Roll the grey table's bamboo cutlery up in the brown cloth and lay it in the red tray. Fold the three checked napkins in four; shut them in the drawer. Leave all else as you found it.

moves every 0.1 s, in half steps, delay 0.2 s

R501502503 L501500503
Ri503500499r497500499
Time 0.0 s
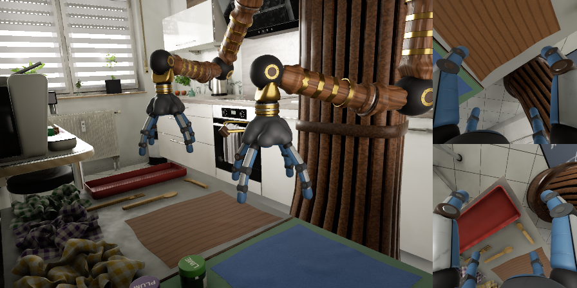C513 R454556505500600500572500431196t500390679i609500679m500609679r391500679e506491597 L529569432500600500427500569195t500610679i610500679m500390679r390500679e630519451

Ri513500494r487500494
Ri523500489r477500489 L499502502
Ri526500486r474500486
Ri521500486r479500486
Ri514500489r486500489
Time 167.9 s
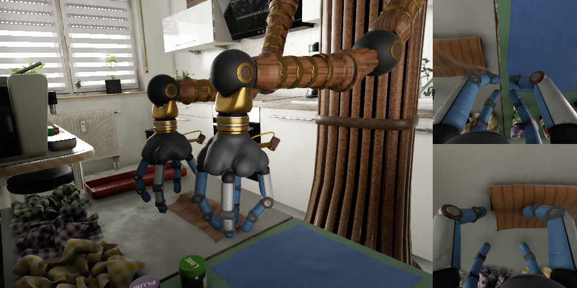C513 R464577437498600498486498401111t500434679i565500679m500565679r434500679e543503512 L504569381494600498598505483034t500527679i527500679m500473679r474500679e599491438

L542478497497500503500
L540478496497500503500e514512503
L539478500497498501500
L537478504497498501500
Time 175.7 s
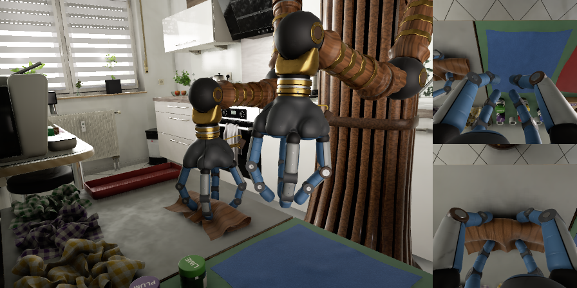C513 R492581428500600500485500401080t500450678i548500678m500550678r452500678e555507514 L528555378489599492598510485034t500527679i527500679m500473679r474500679e618506447

Rt500509498i487500497m500487497r512500497
Rt500507499i491500498m500491498r509500498
Rt500507498i492501498m502492498r508499498
Rt500507498i492501498m502493498r508498498
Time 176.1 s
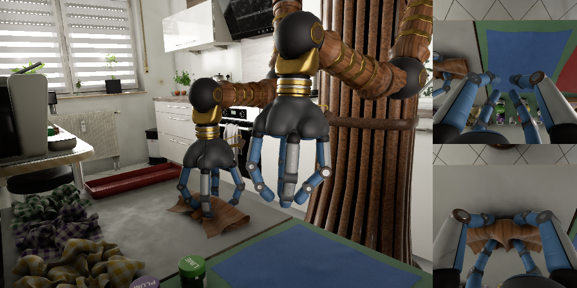C513 R492580428500600500485500401065t500456677i540499677m498541676r460501676e555507514 L528555378489599492598510485034t500527679i527500679m500473679r474500679e618506447

hold
Rt500507498i492502497m502493498r508497498
Rt500507498i492502497
Rt500507498m503493498r509496497
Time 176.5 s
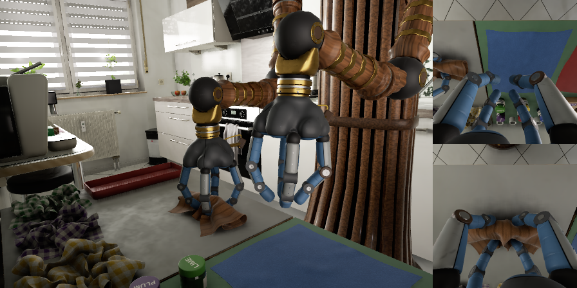C513 R492580428500600500485500401057t500459677i536498676m498536675r463504676e555507514 L528555378489599492598510485034t500527679i527500679m500473679r474500679e618506447

Ri491502498r508496498
Rt500508498
Ri491502497m503492498r508495498
Rr509495498
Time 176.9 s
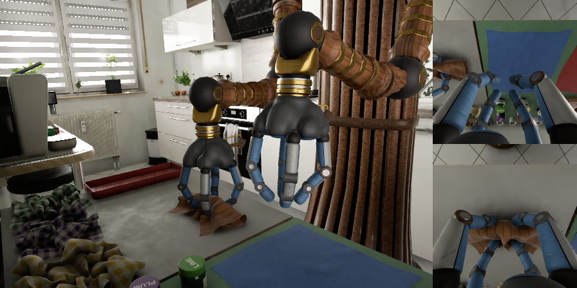C513 R492580428499600500485500401056t500460677i535498676m497535676r465505676e555507514 L528555378489599492598510485034t500527679i527500679m500473679r474500679e618506447

Rt500509497
Ri492503497m503491497r509495497
hold
Ri492503498
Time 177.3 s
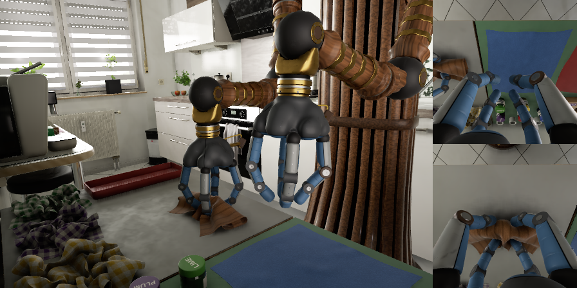C513 R492580428499600500485500401055t500461678i533497676m497535676r466505676e555507514 L528555378489599492598510485034t500527679i527500679m500473679r474500679e618506447

hold
hold
Rt500509497r509495497
Rm503490497
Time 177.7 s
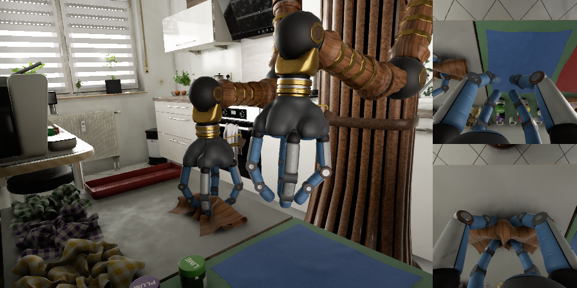C513 R492580428499600500485500401055t500461678i533497676m497535676r466505676e555507514 L528555378489599492598510485034t500527679i527500679m500473679r474500679e618506447

Ri492503497
Rr510495496
hold
hold
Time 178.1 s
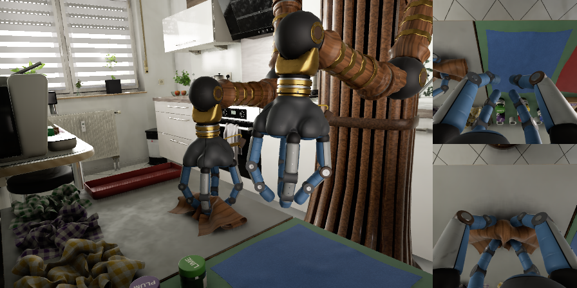C513 R492580428499600500485500401054t500462678i532497676m496535677r466505677e555507514 L528555378489599492598510485034t500527679i527500679m500473679r474500679e618506447

Ri491503497
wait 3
R501502503t500509497
R501496503
R501492503m504490496
R500490504t500507498m504491497r509496497
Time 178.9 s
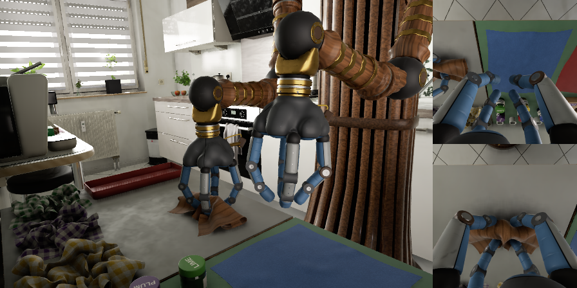C513 R492580428500600500485500401053t500462678i531497676m496535677r466506677e555507514 L528555378489599492598510485034t500527679i527500679m500473679r474500679e618506447

R500490504t500504499i492502497m503492497r507498498
R501490503t500503499r504499499
R501490503t500503500i495501499m501495499r504499500
R501490503
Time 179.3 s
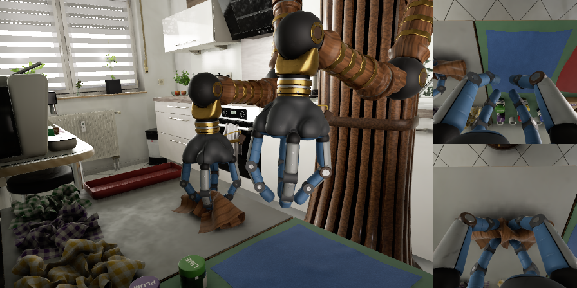C513 R492577428500600500485500401036t500471675i524499674m499526674r475500674e555507514 L528555378489599492598510485034t500527679i527500679m500473679r474500679e618507447

R501490503t500503500i497501500m500497500r503500500
R501490503t500503499i496501499m500496499r504500499
R499494504t500503499
Rt500503500i497500499m500497499r503500499
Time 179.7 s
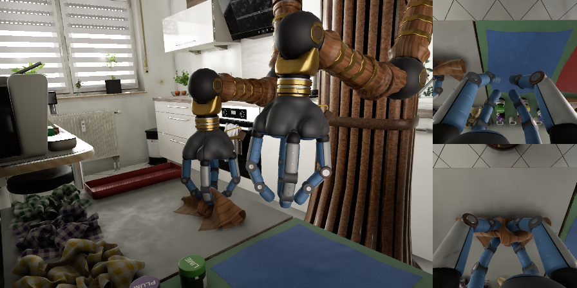C513 R492575428500600500485500401028t500474675i521500673m500522674r479500674e555507514 L528555378489599492598510485034t500527679i527500679m500473679r474500679e618507447

R501500503
Rt500502500i497500500m500498500r502500500
Rt500502500
Rt500501501i499500501m500499501r500500501
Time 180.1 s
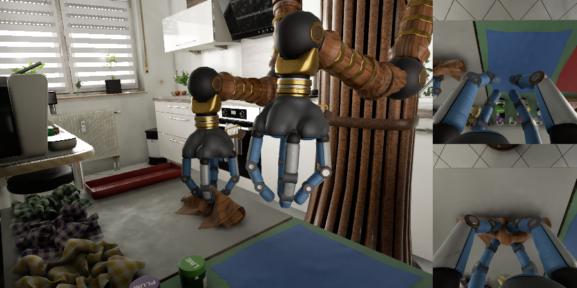C513 R492574428500600500485500401023t500477675i518500673m500519673r482500673e555507514 L528555378489599492598510485034t500527679i527500679m500473679r474500679e618506447

Rt500499501i502500502m500501502r498500502
Rt500497502i505500503m500505503r494500503
Rr495500503
hold
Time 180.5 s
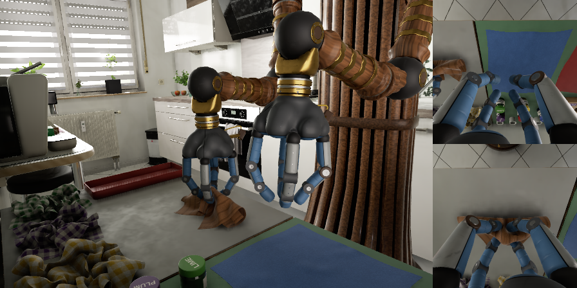C513 R492574428500600500485500401024t500477676i519500675m500520675r481500674e555507514 L528555378489599492598510485034t500527679i527500679m500473679r474500679e618506447

Rt500498501i502500502m500502502r498500502
Ri502500501m500502501r498500501
Ri502500501m500502501r498500501
hold
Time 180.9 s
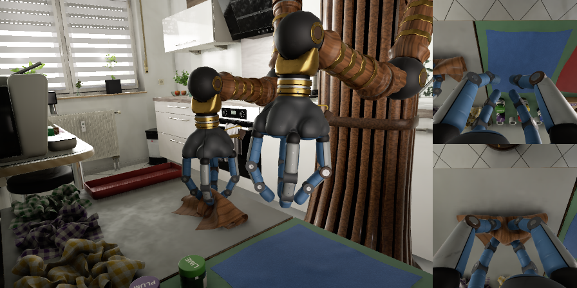C513 R492574428500600500485500401031t500474678i523500677m500525677r476500677e555507514 L528555378489599492598510485034t500527679i527500679m500473679r474500679e618506447

hold
hold
Ri501500501
R500504504t500499501m500501501
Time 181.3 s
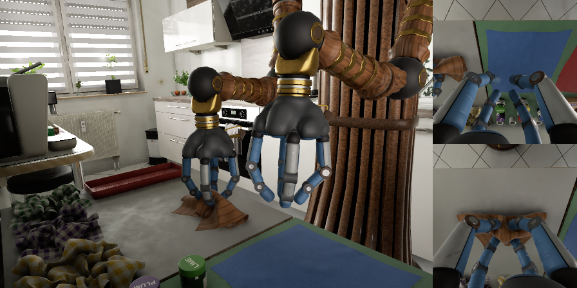C513 R492574428500600500485500401033t500474678i524500678m500526678r475500678e555507514 L528555378489599492598510485034t500527679i527500679m500473679r474500679e618506447

R500506504r499500501
R500508504
R499508504
R499510504t500501500
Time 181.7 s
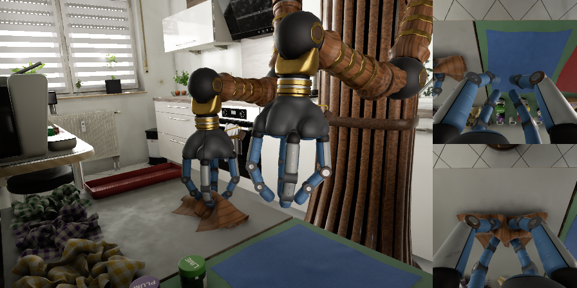C513 R492575428500600500485500401035t500473679i525500679m500527679r474500679e555507514 L528555378489599492598510485034t500527679i527500679m500473679r474500679e618506447

R501508503498500499500
R501508503r501500500
R500510504
R500508504i499500500m500499500
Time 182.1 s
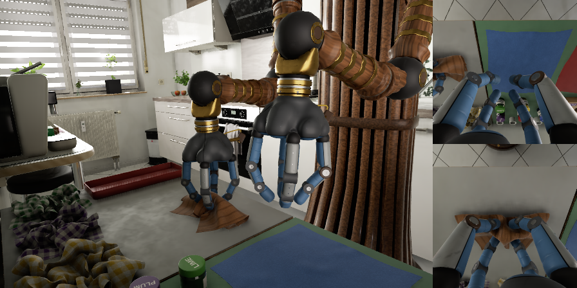C513 R492577428500600500485500401034t500473679i525500679m500527679r474500679e555507514 L528555378489599492598510485034t500527679i527500679m500473679r474500679e618506447

hold
hold
hold
hold
